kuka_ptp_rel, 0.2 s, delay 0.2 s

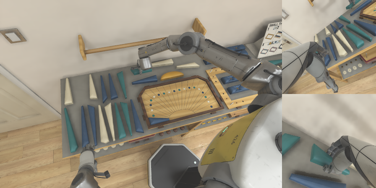R joints 83 23 -137 45 -93 36 -80, 768 -241 896, 0 0 -100, 79 -62 0, 31, tips 15 26 134, 25 74 135, 6 73 135, -11 72 131. L joints 29 88 -79 118 8 -18 70, 481 399 974, 0 0 -100, -91 42 0, 104, tips 9 10 133, 25 -112 135, 6 -113 135, -11 -113 131. Torso joints 912. Base. Camera 279 302 1839, 31 -37 -88, -71 -70 4

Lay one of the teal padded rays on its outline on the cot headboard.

R: PTP_REL {A1 1.24, A2 0.78, A3 0.77, A4 4.34, A5 -2.26, A6 1.47, A7 3.99}
R: GRIP(16.8)
